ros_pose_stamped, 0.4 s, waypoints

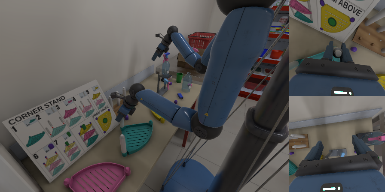R 578 -348 1126, 51 3 -86, 5 -100 0, 94. L 496 199 940, 49 13 -86, 27 -96 0, 26. Base. Camera 55 606 1460, 47 -70 -54, -83 -56 0
right_pose: {position: {x: 0.5780, y: -0.3477, z: 1.1263}, orientation: {x: -0.965, y: -0.024, z: -0.262, w: 0.008}}
right_gripper: {position: 0.0940}
left_pose: {position: {x: 0.4957, y: 0.1992, z: 0.9404}, orientation: {x: -0.956, y: -0.132, z: -0.259, w: 0.034}}
left_gripper: {position: 0.0256}
base: {forward: 0.0000, left: 0.0000, turn_left: 0.000}

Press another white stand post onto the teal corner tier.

right_pose: {position: {x: 0.5817, y: -0.3468, z: 1.1250}, orientation: {x: -0.965, y: -0.025, z: -0.260, w: 0.007}}
left_pose: {position: {x: 0.4953, y: 0.1998, z: 0.9373}, orientation: {x: -0.960, y: -0.132, z: -0.246, w: 0.034}}
left_gripper: {position: 0.0476}
base: {forward: 0.0002, left: 0.0000, turn_left: 0.000}
